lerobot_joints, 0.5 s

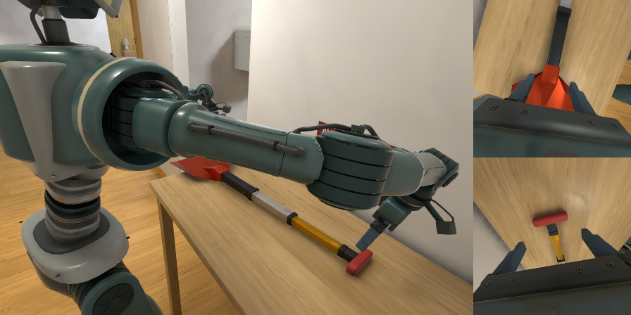R joints 81 78 -97 67 -67 76 -98, 422 -543 115, 4 30 -95, -99 14 1, 110. L joints 62 24 -63 81 -101 85 131, 511 50 132, -5 -36 -93, -99 15 -1, 68. Torso joints 484. Base. Camera -173 -610 542, 69 58 -43, 65 -76 2
{"right_j1.pos": 81.1, "right_j2.pos": 77.6, "right_j3.pos": -97.5, "right_j4.pos": 66.6, "right_j5.pos": -67.4, "right_j6.pos": 76.4, "right_j7.pos": -97.9, "right_grip.pos": 100, "left_j1.pos": 62.5, "left_j2.pos": 23.8, "left_j3.pos": -62.8, "left_j4.pos": 81.3, "left_j5.pos": -101.4, "left_j6.pos": 85.5, "left_j7.pos": 131.3, "left_grip.pos": 62, "t1.pos": 483.9, "forward.pos": 0.0, "left.pos": 0.0, "turn_left.pos": 0.0}

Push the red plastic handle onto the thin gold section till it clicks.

{"done": true}
